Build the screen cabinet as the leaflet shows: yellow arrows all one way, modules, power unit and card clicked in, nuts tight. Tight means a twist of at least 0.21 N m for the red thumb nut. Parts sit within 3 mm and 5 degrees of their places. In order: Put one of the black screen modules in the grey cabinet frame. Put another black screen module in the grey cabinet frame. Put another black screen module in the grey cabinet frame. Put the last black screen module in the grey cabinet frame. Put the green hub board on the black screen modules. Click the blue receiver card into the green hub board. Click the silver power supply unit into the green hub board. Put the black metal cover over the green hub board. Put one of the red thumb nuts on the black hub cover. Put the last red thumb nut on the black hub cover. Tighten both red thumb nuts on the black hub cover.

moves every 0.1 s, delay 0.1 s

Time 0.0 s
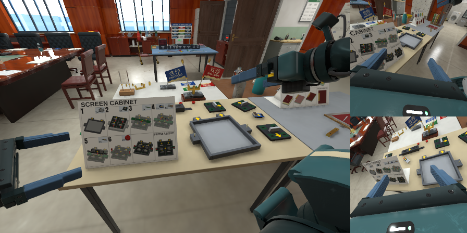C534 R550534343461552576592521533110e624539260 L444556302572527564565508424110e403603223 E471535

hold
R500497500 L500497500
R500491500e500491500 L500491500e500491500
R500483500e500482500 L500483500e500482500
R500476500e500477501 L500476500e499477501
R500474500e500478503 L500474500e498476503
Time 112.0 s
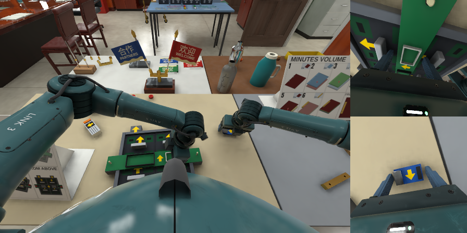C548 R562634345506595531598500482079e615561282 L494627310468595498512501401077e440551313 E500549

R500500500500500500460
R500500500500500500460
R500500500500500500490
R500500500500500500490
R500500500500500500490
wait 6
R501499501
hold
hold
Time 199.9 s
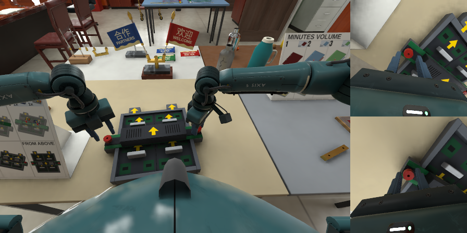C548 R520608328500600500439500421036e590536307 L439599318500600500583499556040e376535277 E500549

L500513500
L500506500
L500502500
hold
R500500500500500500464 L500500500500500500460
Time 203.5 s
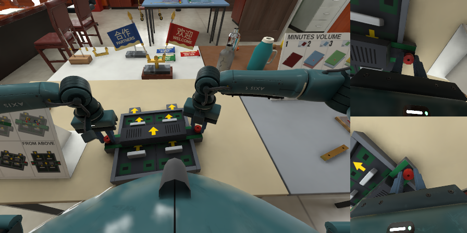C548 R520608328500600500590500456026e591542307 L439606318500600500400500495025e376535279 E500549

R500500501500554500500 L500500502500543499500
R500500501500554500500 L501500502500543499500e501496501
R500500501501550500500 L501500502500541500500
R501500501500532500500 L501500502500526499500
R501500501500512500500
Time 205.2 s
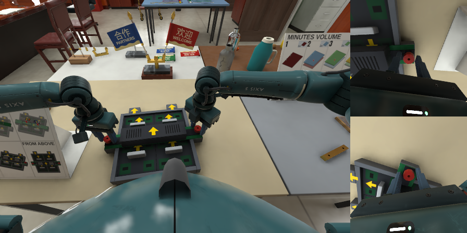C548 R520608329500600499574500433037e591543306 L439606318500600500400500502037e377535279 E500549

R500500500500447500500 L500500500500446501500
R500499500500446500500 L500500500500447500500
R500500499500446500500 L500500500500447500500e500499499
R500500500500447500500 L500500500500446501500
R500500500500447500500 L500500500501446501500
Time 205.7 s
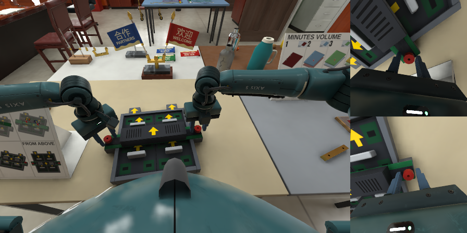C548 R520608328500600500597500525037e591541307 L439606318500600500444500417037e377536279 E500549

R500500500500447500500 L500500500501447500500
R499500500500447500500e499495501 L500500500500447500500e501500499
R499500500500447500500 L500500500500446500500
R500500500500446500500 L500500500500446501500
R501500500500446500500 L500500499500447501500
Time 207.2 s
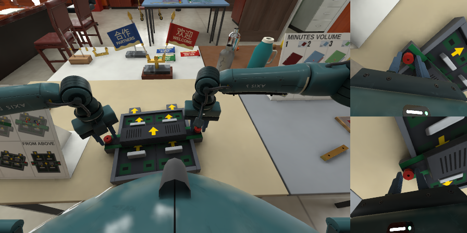C548 R520608329500600500400500503029e590537307 L439606318500600500576500564030e376538278 E500549

R500500500500550500500 L501500500500550500500
R500500500500554500500 L501500500500554500500
R500500500500554500500e500501500 L500500500500554499500
R500500500500554501500 L500500500500554499500
R499500500500553500500 L500500500500554499500
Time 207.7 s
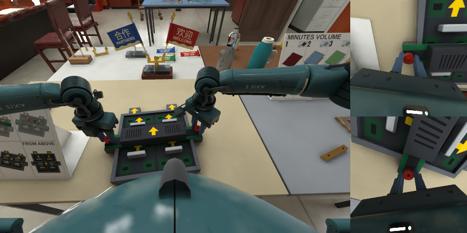C548 R520609328500600500441500581027e590538307 L439606318500600500598500479026e376537278 E500549

R499500500500553500500 L500500500499554499500
R499500500500554501500e500500500 L500500500499553499500e500497501
R500500500500554501500 L500500500500553499500
R500500501501553500500 L500500501500554500500
R499500501500553500500 L500500501500554500500
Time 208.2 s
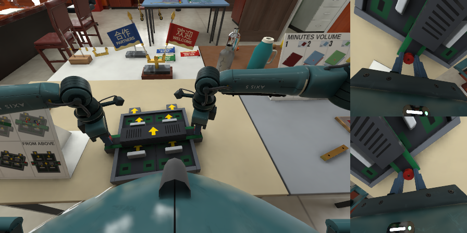C548 R520608328500600500536500593027e591539307 L439606318500600500536500407026e376536278 E500549

R499500501500554500500 L500500501500553500500
R500500501501554500500 L500500501499553499500e500497501
R500500501501554500500 L500500501499554499500
R500500501501554500500 L500500501500554500500
R500500501501553500500 L500500501500553500500
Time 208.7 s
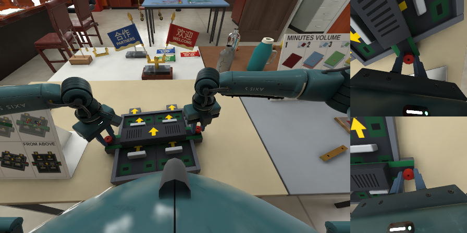C548 R520609328500600499598500520027e591541307 L439607318500600500441500419026e376537279 E500549

R500500501500553500500e500502500 L500500501500553500500e501497501
R500500501500554500500 L500500502500554499500
R500500501501554500500 L500500502500554499500
R500500501501554500500 L500500502500554499500
R501500501500553500500 L500500502500553499500e500496500
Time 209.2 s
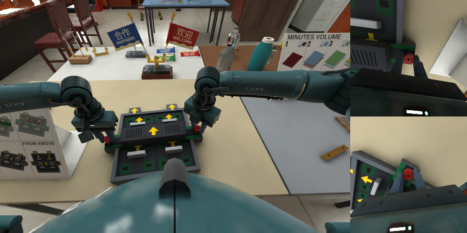C548 R520608328500600500570500429027e591542307 L439606318500600499400500506026e377535279 E500549

R501500501500553500500 L500500501500553499500
R501500501500550500500 L500500501501550499500
R501500501500532500500 L501500501501532500500
L501500501500512500500
R501500501500502500500
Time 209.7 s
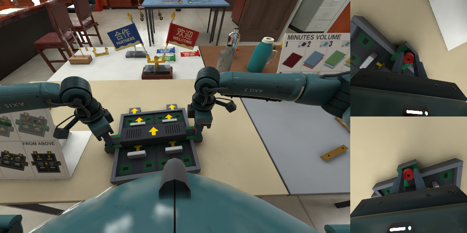C548 R520609328500600499501499400027e591545306 L439606318500600500433500574026e377535279 E500549

hold
R501500501500496500514 L501500501500496500515
R501500501500477500510e499495501 L501500501500477500511
R501500500500458500500 L500500501500457500500
R500500499500448500500 L500500500500448500500e499499499
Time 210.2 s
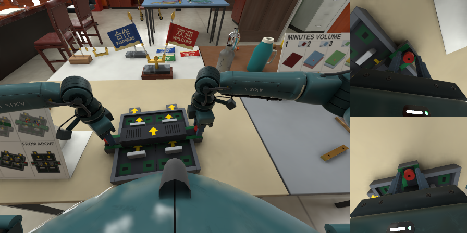C548 R520609329500600499522499402037e591544306 L439606318500600500418500558037e377535279 E500549

R500500499500446500500 L500500499500447500500
R500500500500447500500 L500500500500447501500
R499500500500447500500 L500501500500446501500
R499500500500446500500 L500500500500446500500e500501499
R500500500500446500500 L500500500501446500500
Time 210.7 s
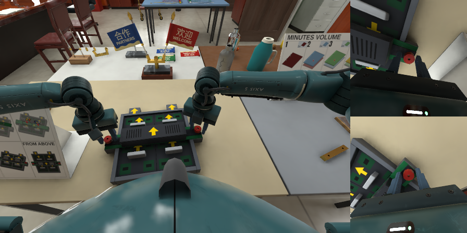C548 R520609328500600500594500465037e591542306 L439606318500600500407500463037e377536279 E500549

R500500500500447500500e499494501 L500500500501447501500
R500500500500447500500 L500500500500447501500e499500500
R500500500500446500500 L500500500500446500500
R500500500500446500500 L500500500500446500500
R500500500500447500500 L500500500500447500500e499500500
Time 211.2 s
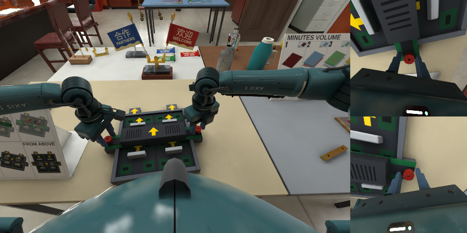C548 R520609328500600500580500560037e591540307 L439607318500600500481500402037e377537279 E500549

R500500500500447500500 L500500500500447501500
R500500500500447500500 L500500500500446501500
R500500500500447500500 L500500500501446500500
R500500500500446500500 L500500500501447500500e499500499
R500500500500446500500e501494500 L500500500500447501500
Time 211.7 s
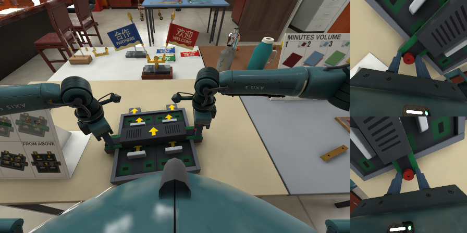C548 R520609328500600500494500600037e591540307 L439606318500600500572500430037e376538278 E500549

R501500500500447500500 L500500500500446501500
R500500500500447500500 L500500500500446500500
R500500500500447499500 L500500500500447500500
R500500500500446499500 L500500500500447501500e499499500
R500500500499446500500 L500500500500446501500
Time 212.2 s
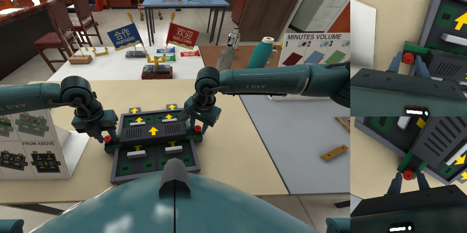C548 R520608329500600500413500549037e590538307 L439606318500600500597500522037e376538278 E500549

R500500500499454500463 L500500500500453500463
R500500500500491500500 L500500500500490500500
R500500500500531500500 L500500500500531500500
R500500500500550500500e500499500 L501500500500551500500e501497502
R500500500500553500500 L501500500500554499500
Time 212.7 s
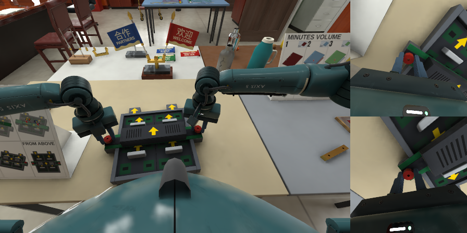C548 R520609329500600500406500534027e590538307 L439606318500600500592500538026e376538278 E500549

R500500500500553500500 L500500500500554499500
R500500500500554500500 L500500500500553499500e500498500
R499500500500554500500 L500500500500553499500
R499500500500554500500 L500500500500554499500
R499500500500554500500 L500500500499554499500
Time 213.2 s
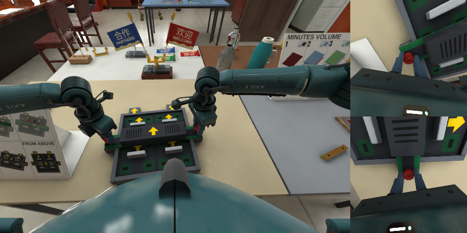C548 R520609328500600500478501597027e590539307 L439606318500600500582500443026e376537278 E500549

R499500500500553500500 L500500500499553500500e500496502
R499500501501553500500 L500500500500553500500
R499500501501554500500 L500500501500554499500
R499500501501554500500e500501500 L500500501499554499500
R500500501501553500500 L500500501499553500500
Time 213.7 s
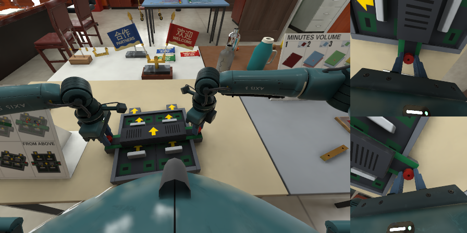C548 R520609328500600499570500572027e591541307 L439606318500600500497500400026e376537278 E500549

R500500501501553500500 L499500501500553500500
R500500501500554500500 L499500501500554500500e500497501
R500500501500554500500 L500500501500554500500
R500500501500554500500 L500500501500553500500
R500500501500554500500 L500500502500553499500
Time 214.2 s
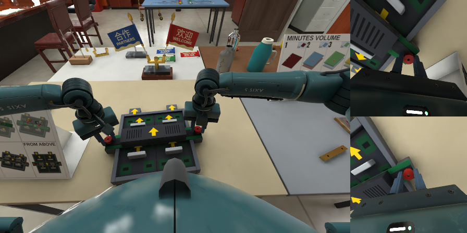C548 R520610328500600499598500481027e591542307 L439607318500600500415500448026e377537279 E500549

R500500501500553500500e501499500 L500500502500554499500e501497500
R500500501500553500500 L500500502500554499500
R501500501500554500500 L500500501500554500500
R501500501500554500500 L500500501500553500500
R501500501500550500500 L500500501500550499500
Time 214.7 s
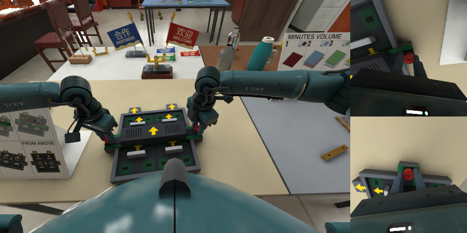C548 R520608328500600500537500407027e591542306 L439606318500600500410500544025e377535279 E500549

R501500501500531500500 L500500501500532499500e502498501
R501500501500512499500
hold
L500500501500500500500
R501500501500496500515 L500500501500496500514
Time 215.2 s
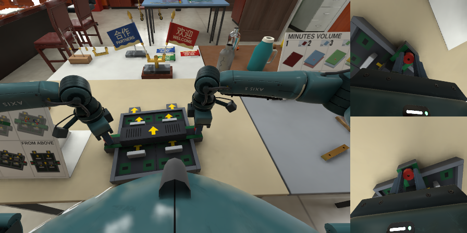C548 R520608328500600500499500400027e591543306 L439605318500600500433500574025e377534279 E500549

R501500501500477500510 L500500501500477500512
R500500500500457500500 L500500501500457500500
R500500499500447500500e498495501 L500501500500448500500
R500500499500445500500 L500500500500446501500
R500500500500446500500 L500500500500446501500
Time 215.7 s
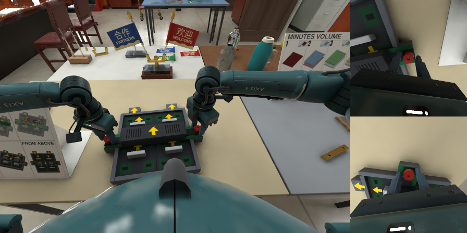C548 R520608329500600500558500419037e591543306 L439606318500600500402500521037e377535279 E500549

R500501500500446500500 L500500500500446500500e499500499
R500500500500446500500 L500500500500446500500
R500500500500446500500 L500500500500446500500
R500500500500446500500 L500501499500446501500
R500500500500445500500 L500500500500446501500e499500500
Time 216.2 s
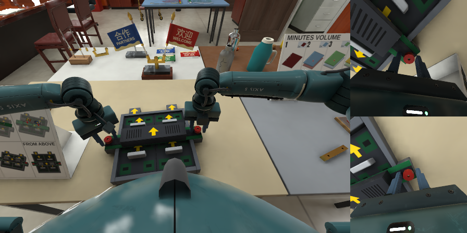C548 R520609328500600499600500506037e591542306 L439607318500600500430500429037e377536279 E500549

R500500500500445500500 L501500500501446500500
R500500500500446500500e499494501 L500500500501446500500
R500500500500446500500 L500500500500446500500e500501501
R500499500500446500500 L500500500500446500500
R500500500500446500500 L500499500500446501500
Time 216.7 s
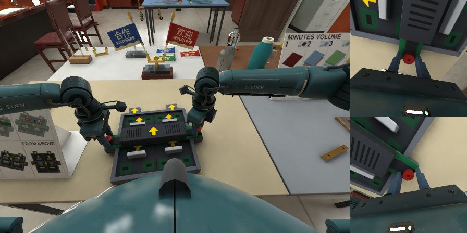C548 R520609329500600500548500588037e591539307 L439606318500600500523500403037e376537278 E500549

R500500500500446500500 L500500499500446501500
R500500500500446500500 L500500500500446501500e500499501
R500500500500446500500 L500500500500446500500
R500500500500446500500 L500500501501446500500
R500500500500446500500e498495501 L500500500500446501500
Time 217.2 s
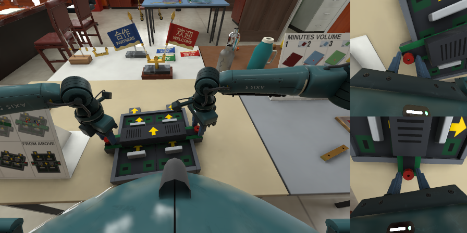C548 R520609329500600500452500588037e590539307 L439606318500600500594500467037e376537278 E500549

R500500500500446500500 L500500500500446501500
R500500500500446500500 L500500500500446500500e500499500
R500500499499446500500 L500500500500446500500
R500500500500453500463 L500500500500453500463
R500500500500490500500 L500500500500490500500
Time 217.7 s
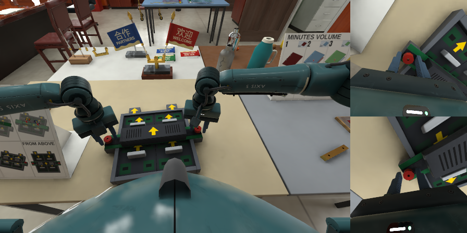C548 R520609328500600500400500507037e590537307 L439606318500600500579500561037e376538278 E500549

R500500500500530500500 L500500500500531500500
R500500500500550500500 L501500500500551500500e501497502
R500500500500554500500 L501500500500554500500
R500500500500555500500e498498501 L501500500500554499500
R500500500500555500500 L500500500500554499500
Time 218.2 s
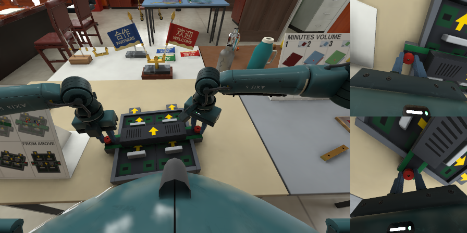C548 R520609329500600500423500564027e591538307 L439606318500600500600500504025e376538278 E500549

R500500500500554500500 L500500500500554499500
R500500500500554500500 L500500500500554499500e500496501
R499500500500554500500 L500500500500554499500
R499500500500554500500 L500500500499554499500
R499500501500554500500 L500500500499554500500
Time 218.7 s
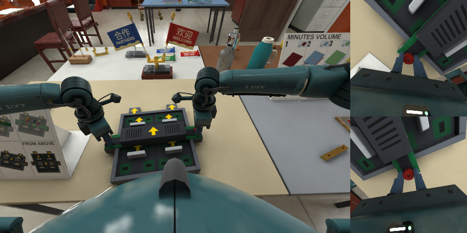C548 R520609328500600500513500599027e590539307 L439606318500600500556500417025e376537278 E500549

R499500501500554500500 L500500500499554500500
R500500501500554500500 L499500501499554499500e499498501
R500500501501554500500 L499500501499554499500
R500500501501555500500 L499500501500554500500
R500500501501555500500e500501500 L499500501500554500500e501497501
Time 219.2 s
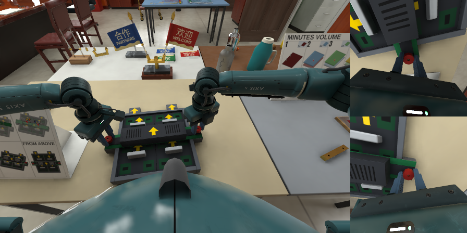C548 R520609328500600499591500542027e591541307 L439606318500600500461500408025e376537278 E500549

R500500501501554500500 L499500501500555500500
R500500501501554500500 L500500502500555500500
R500500501500554500500 L500500502500554500500
R500500501500554500500 L500500502500554499500e500497500
R500500501500554500500 L500500502500554499500
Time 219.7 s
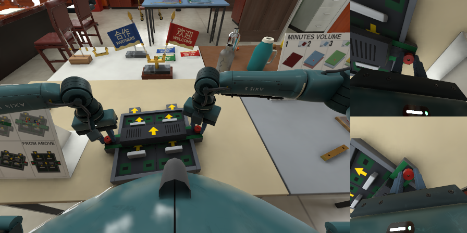C548 R520609328500600500584499446027e591542307 L439606318500600500401500485025e377536279 E500549

R500500501500554500500 L500500502500554499500
R501500501501554500500 L500500502500554499500
R501500501501551500500 L501500502500550499500
R501500501500532500500e502502499 L501500502500532499500e501497501
R501500501500512500500
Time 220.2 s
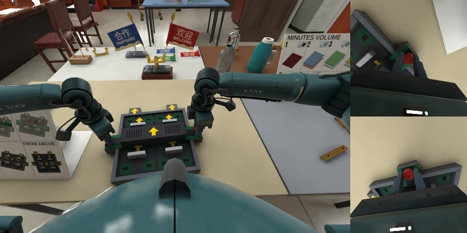C548 R520609328500600500505500400027e591545306 L439607318500600500429500571025e377536279 E500549

hold
hold
L500500500500500500500
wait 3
R501500501500477500515 L501500501500477500514
R501500501500455500510 L501500502500455500512
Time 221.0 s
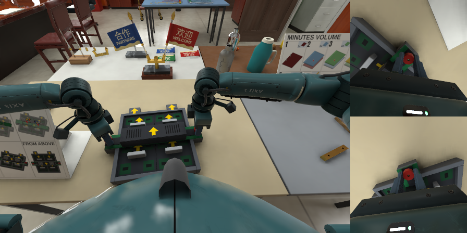C548 R520609328500600500500500400027e591545306 L439607318500600500433500574025e377535279 E500549

R500500500500446500500 L501500502500446500500
R500500499500445500500 L500500500500446500500e499500499
R500500499500445500500 L500500499500446500500
R500500500500446500500 L500500500500446500500
R500501500500446500500 L500501500500446501500
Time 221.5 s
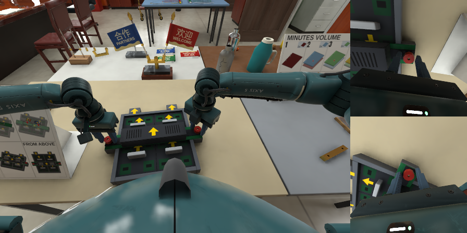C548 R520609329500600500580500441037e591544306 L439607318500600500400500491037e377536279 E500549

R500500500500446500500e499495501 L500500500500446501500e500500501
R500500500500446500500 L500500500500446500500
R500500500500446500500 L500500500500446500500
R500500500500446500500 L500500500500446501500e499500501
R500500500500446500500 L500500500501446501500
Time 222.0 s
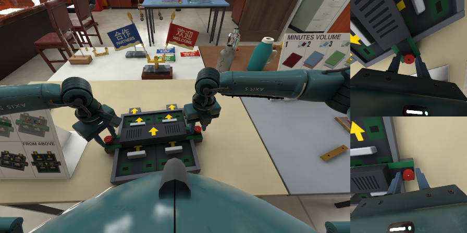C548 R520609329500600500593500536037e591542307 L439607318500600500454500411037e376537278 E500549

R500500500500446500500e499493501 L500500500501446500500
R499500499500446500500 L500500500500446500500
R499499500500446500500 L500500500500446500500e501500501
R500500500500446500500 L500500500500446501500
R500500500500446500500 L500500500500446501500
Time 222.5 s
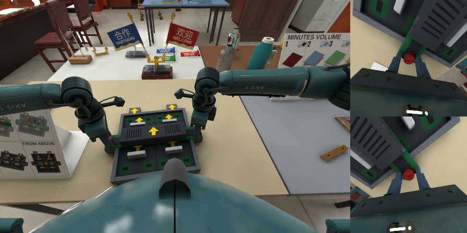C548 R520609328500600500520500598037e591539307 L439607318500600500551500414037e376537278 E500549

R500500500500446500500 L500500500500446500500
R500500500500446500500 L500500500500446500500e499500499
R500500500500446500500 L500500500500446501500
R500500500500446500500 L500500500500446501500
R500500500500446500500 L500500500501446501500
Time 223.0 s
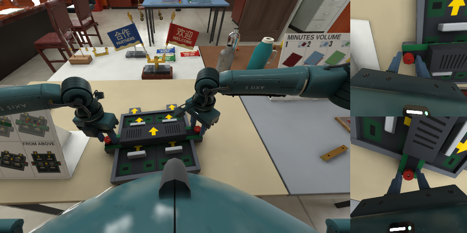C548 R520609328500600500428500569037e591539307 L439607318500600500600500497037e376538278 E500549

R500500500500446499500e499495501 L500500500501446500500e501501500
R501500500500454499463 L500500500500454500463
R500500500500491500500 L500500500500491500500
R500500500500531500500 L500500500500530500500
R500500500500550500500 L501500500500550500500e500497501
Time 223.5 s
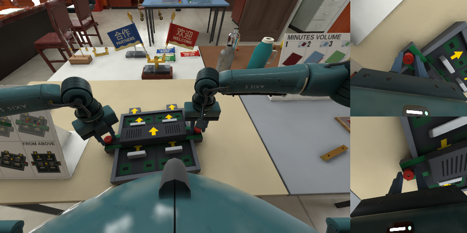C548 R520609329500600500400500503028e590537307 L439607318500600500577500564027e376539278 E500549

R500500500500554500500 L501500500500554499500
R500500500500554501500 L501500500499555499500
R500500500500554501500e500499500 L500500500499555500500
R500500500500554500500 L500500500500554499500e501496501
R500500500500554500500 L500500500500554499500
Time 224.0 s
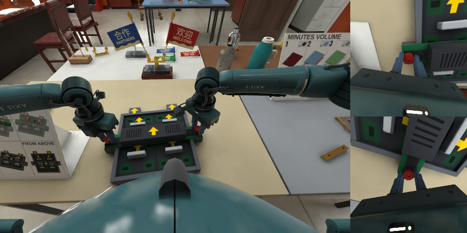C548 R520609328500600500446501584027e590538307 L439606318500600500596500473026e376538278 E500549

R500500500501555500500 L500500500500554499500
R500500501501555500500 L500500500500554499500
R500500501500554500500 L500500500499554499500
R500500501501554500500 L500500501499554500500e500497502
R500500501501554500500 L500500501500554500500
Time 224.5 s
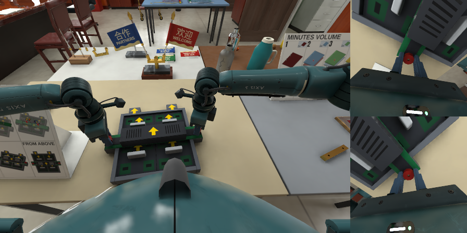C548 R520609328500600499542500591027e591539307 L439607318500600500529500404026e376537278 E500549

R500500501500554500500 L500500501500554500500
R500500501500554500500 L499500501499554500500
R500500501501554500500 L500500501499554499500e500497501
R500500501501554500500 L500500501500554499500
R500500501500554500500 L500500501500554500500
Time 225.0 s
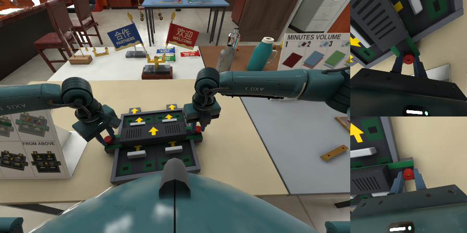C548 R520609328500600500599500513027e591542307 L439607318500600500435500424026e376537279 E500549

R500500501500554500500 L500500502500554500500
R500500501500554500500e500502500 L500500502500554499500e501496501
R500500501500554500500 L500500502500555499500
R500500501500554500500 L500500502501555499500
R501500501500555500500 L500500502501554499500
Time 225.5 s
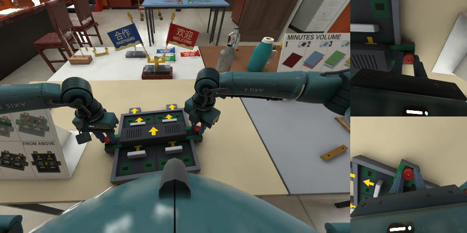C548 R520609328500600500564500423027e591543307 L439607318500600499401500515026e377535279 E500549

R501500501500551500500 L501500502500550499500
R501500501500532500500 L501500501500532500500
hold
hold
R501500501500500500500
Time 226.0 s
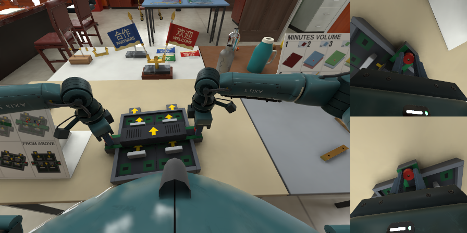C548 R520609328500600500501500400027e591545306 L439607318500600500433500574026e377536279 E500549

R501500501500498500514 L501500501500497500514
R501500501500486500510 L501500501500479500511e501498501
R501500501500473500500 L501500501501459500500
R500500499500467500500 L500500500501450500500
R499500499500466500500 L499500499500449500500
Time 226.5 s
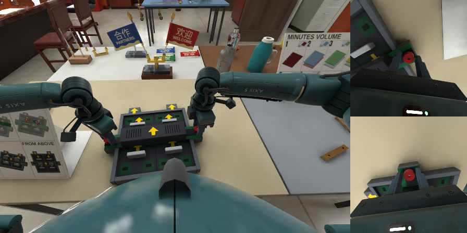C548 R520609329500600500526500403037e591545306 L439606318500600500409500543037e377535279 E500549

R500500499500466500500e499494501 L500500500500449500500e500499501
R500500500500467500500 L500501500500449501500
R500500500500467500500 L500500500500449501500
R500501500500467500500 L500500500500449500500
R500500500500467500500 L500500500500449500500e500501500
